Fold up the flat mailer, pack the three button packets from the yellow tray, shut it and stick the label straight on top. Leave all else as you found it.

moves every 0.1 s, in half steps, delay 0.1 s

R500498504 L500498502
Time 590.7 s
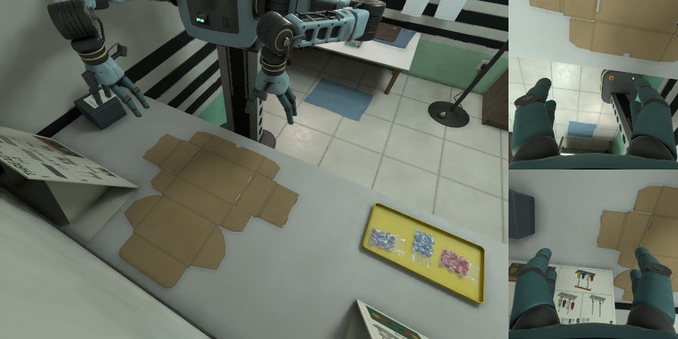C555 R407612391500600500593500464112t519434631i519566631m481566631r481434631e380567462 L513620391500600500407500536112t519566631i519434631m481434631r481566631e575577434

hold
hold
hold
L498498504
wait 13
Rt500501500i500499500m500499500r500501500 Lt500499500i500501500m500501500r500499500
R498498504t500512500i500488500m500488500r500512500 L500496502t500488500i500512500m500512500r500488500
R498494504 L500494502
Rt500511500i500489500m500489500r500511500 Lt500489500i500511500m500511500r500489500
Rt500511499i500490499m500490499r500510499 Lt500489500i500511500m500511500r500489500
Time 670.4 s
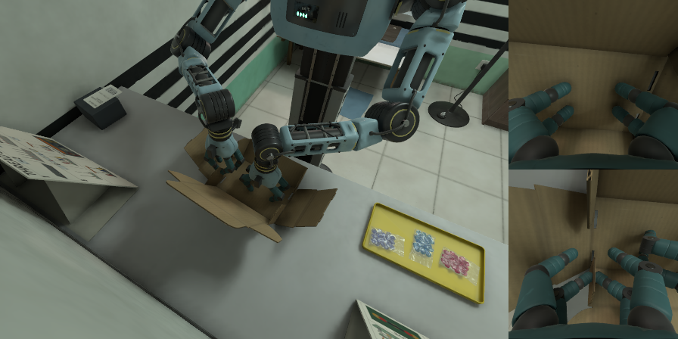C555 R478647360497600494587500451040t518472631i519528631m481507626r481493626e453597434 L508660346500600500587500451054t519534618i519465618m481465618r481535618e583603362

Rm500490495 Li500498501
Lm500498501
Lm500498501
Lm500499501
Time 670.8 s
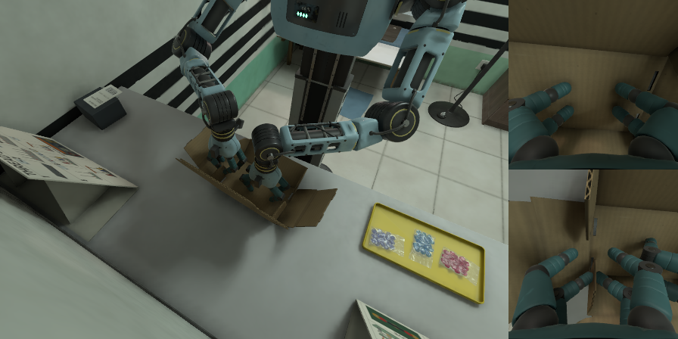C555 R479649362497600494587500451040t518472631i519528631m481508626r481494625e453598435 L508660346500600500587500451054t519535617i519465618m481465618r481535617e583603362

Rr500508496 Lt500501501m500499500r500501501
L504512500
L504508500
L504502500r500501501
R497508499 L505496502i500499500r500501500
L512492509m500500499
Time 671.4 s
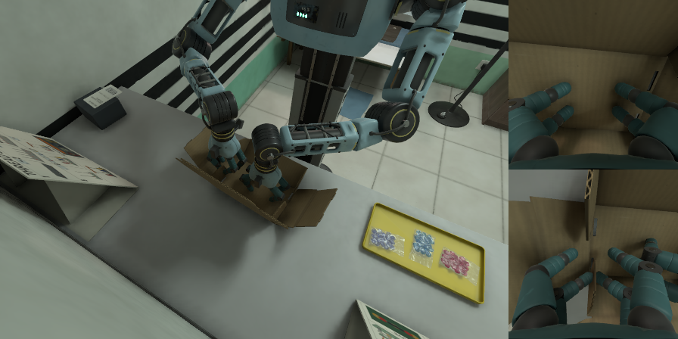C555 R479649362497600494587500451040t518472631i519528631m481507626r481493625e453598435 L508660346500600500587500451054t519534618i519465618m481465618r481534618e583603362

L517484518
L516462521t500500499i500501499m500501499r500499499
L514438517
L512410509t500499499
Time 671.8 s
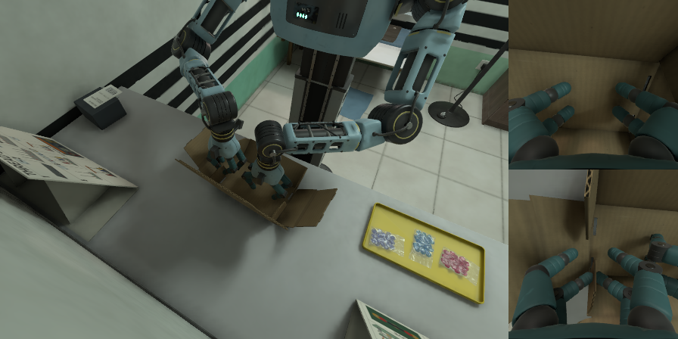C555 R479649361497600494587500451040t518472631i519528631m481507626r481493625e453598436 L510656349500600500587500451054t519535618i519465617m481466617r481535617e586604362

L515394503496502502500
R500512504 L528398496486502508500
R500516509 L545414494476506515500
R502518512 L559440491466506521500
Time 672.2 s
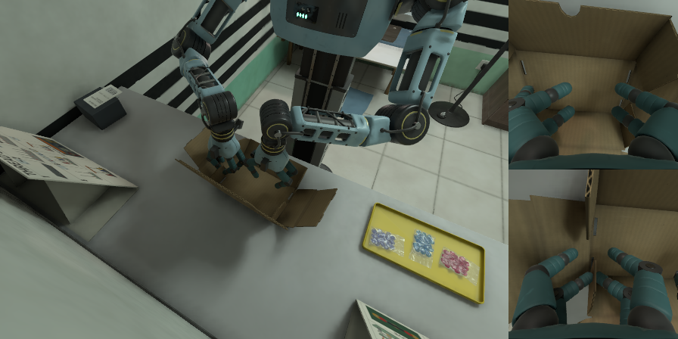C555 R479649362497600494587500451040t518472631i519528631m481507626r481493625e453598436 L513641349497600496587501450053t519534617i519466617m481466617r481534617e590602358

R503520514 L567462489461508524500
R503520514 L569478490457508526500
R502520512 L569486490457508526500
R501518511 L563488491461506524500
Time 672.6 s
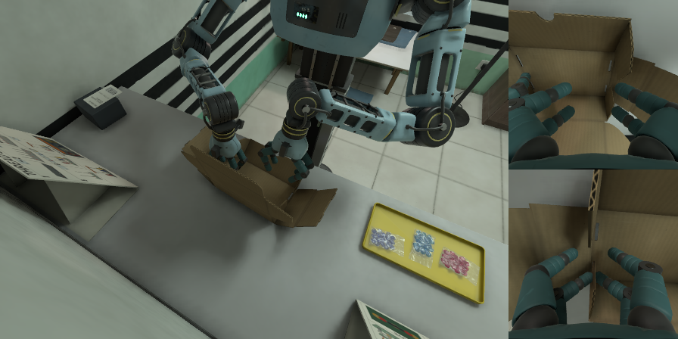C555 R480651364497600494587500451040t518472631i519528631m481507626r481493625e452599438 L522635346484596476585501447053t519534617i519466617m481466617r481534617e607602358

L556490494464506522500
L539492497
L522496499486504508500
hold
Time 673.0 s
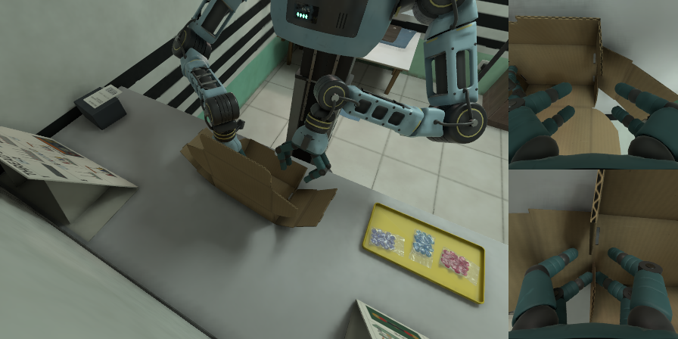C555 R480652364497600494587500451040t518472631i519528631m481507626r481493625e452599438 L530634345473588461583500444053t519534617i519466617m481466617r481534617e619601359

hold
hold
hold
L501514502t500493495i500506495m500506495r500494495
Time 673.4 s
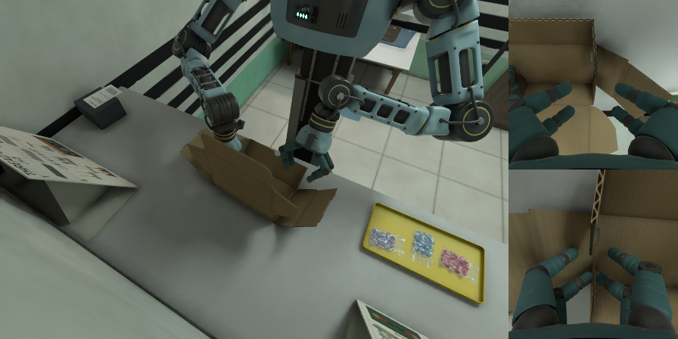C555 R480652364497600495587500451040t518472631i519528631m481507626r481493625e452599438 L531633345472587459582500443053t519534617i519466617m481466617r481534617e621600359

R499508503 L500528500
L501542502t500495495i500506495r500495495
L501548502t500497497i500504497m500503497r500497497
L501548502t500498497i500503497m500503497r500497497
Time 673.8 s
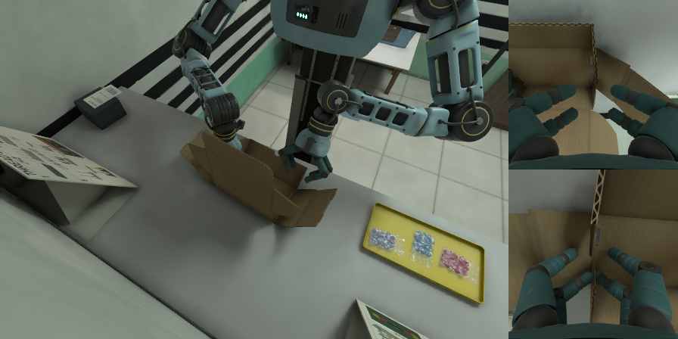C555 R480653365497600495587500451040t518472631i519528631m481507626r481493625e452599438 L531639345472587459582500443039t519527611i519473612m481472612r481527612e621601360

L499546503t500497498i500503498r500497498
L499534503t500496498i500503498m500503498r500497498
Lt500496499i500504499m500504499r500496499
Lt500495499m500504499r500496499
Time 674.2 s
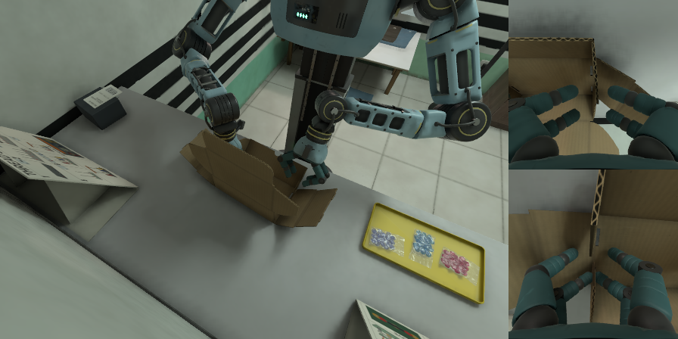C555 R480653365497600495587500451040t518472631i519528631m481507626r481493625e452599438 L531644345472587459582500443031t519523609i519476609m481476609r481524609e622602362

Lt500495500i500505500m500505500r500495500
L500500500t500495501i500505500m500505500r500495500
Lt500495501i500505500m500505500r500495500
Lt500495500i500505500m500505500r500495500
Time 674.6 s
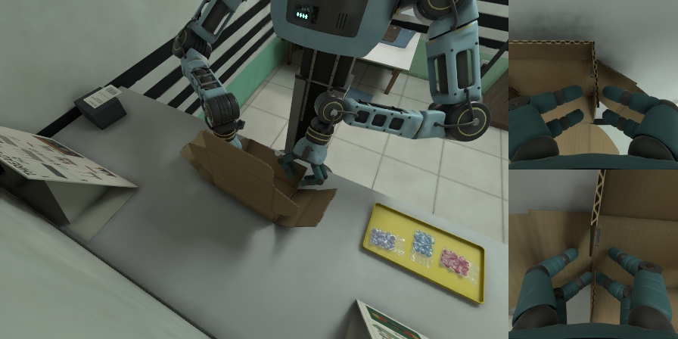C555 R480653365497600495587500451040t518472631i519528631m481507626r481493625e452599438 L531645345472587459582500443020t519517609i519481609m481481609r481518609e622602362

Lt500495500i500505500m500505500r500495500
Lt500495500i500505500m500505500r500495500
Lt500495500i500505500m500505500r500495500
Lt500495500i500505500m500505500r500495500
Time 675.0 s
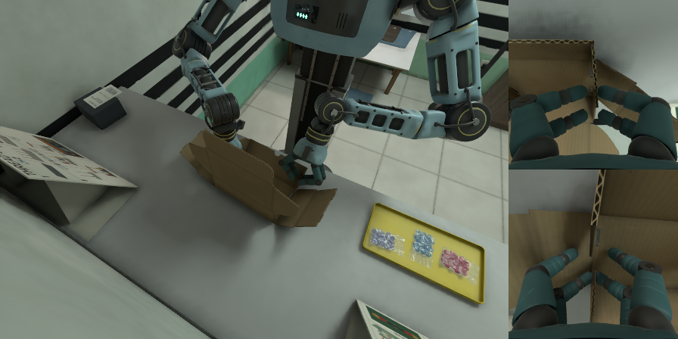C555 R480653365497600495587500451040t518472631i519528631m481507626r481493625e452599438 L531645345472587459582500443008t519511609i519487609m481487609r481513609e622602362

Lt500495500i500505500m500505500r500495500
Lt500495500i500505500m500505500r500495500
Lt500499500i500505500m500505500r500495500
Lt500499499i500501499m500501500r500499500
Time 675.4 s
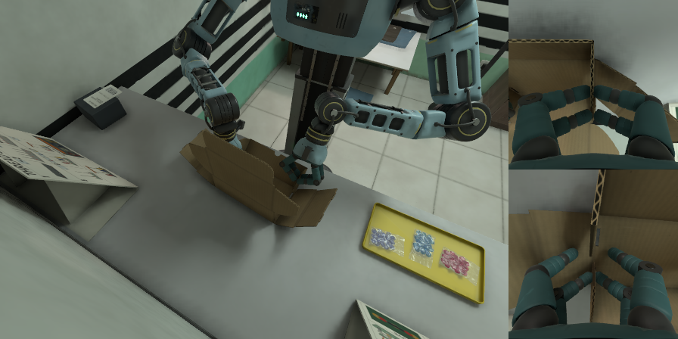C555 R480653365497600495587500451040t518472631i519528631m481507626r481493625e452599438 L531645345472587459582500443000t519507610i519491610m481493609r481507609e622602362

L499500498t500495495i500507494m500505495r500495495
L492500489496500502500t500491492i500512489m500511490r500489490
L484500479496500505500t500489490i500516485m500514486r500486486
L477502469494500506500t500490492i500515487m500513489r500487489
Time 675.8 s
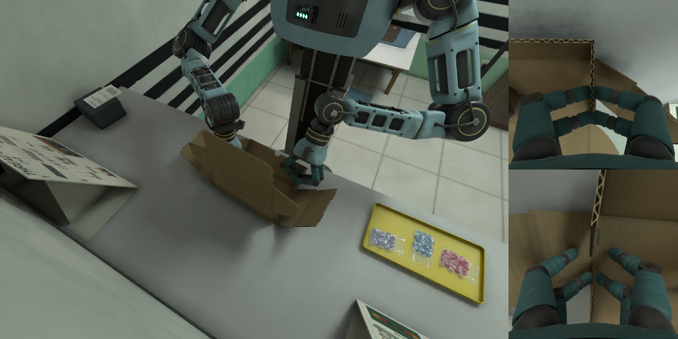C555 R480653365497600495587500451040t518472631i519528631m481507626r481493625e452599438 L530645344472587459582500443000t519505608i519492608m481495607r481505607e622602362

L474506464492500507500
L473512462491500505500
L475520461491498505500
L476528465491498505500
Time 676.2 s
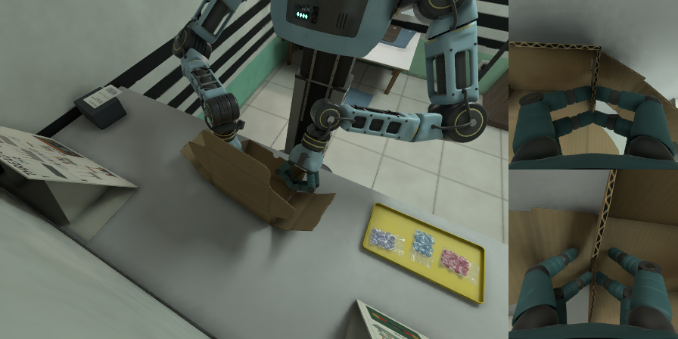C555 R480653365497600495587500451040t518472631i519528631m481507626r481493625e452599438 L526645339469584456582500443000t519505607i519493607m481495607r481505607e620602361

L479532470
L488528482495500503500
hold
L503516505496496502500
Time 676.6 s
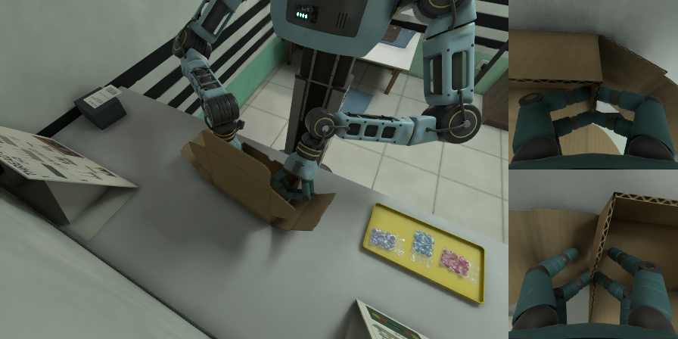C555 R480653365497600495587500451039t518472631i519528631m481507626r481493625e452599438 L523648334468583454583500444000t519505607i519493607m481495607r481505607e617603361

L509512516496492502500
L513512525498488501500
L515514528498486501500
L511516521
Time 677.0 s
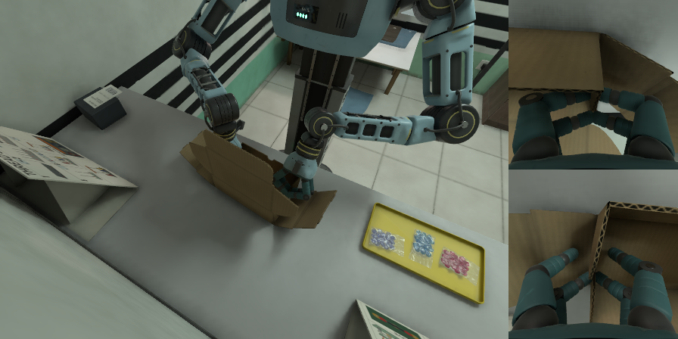C555 R480653365497600495587500451040t518472631i519528631m481507626r481493625e452599438 L524649336470582452585500447000t519505607i519493607m481495607r481505607e617604362

L508518514
L507518508
L506518506
hold
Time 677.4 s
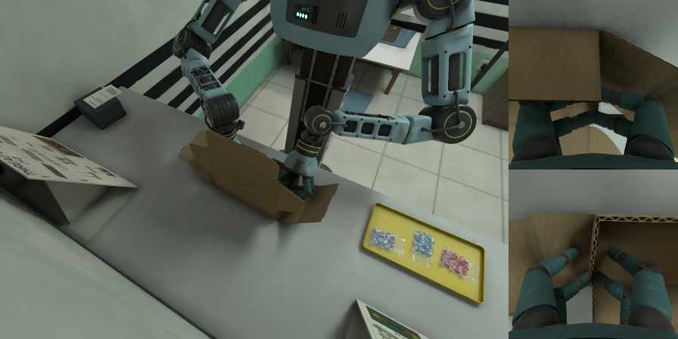C555 R480653365497600495587500451040t518472631i519528631m481507626r481493625e452599438 L524650337471582451586500450000t519505607i519493607m481495607r481505607e617605363

hold
hold
Rt500504500i500495500m500511505r500489506 L505514504
L505516504
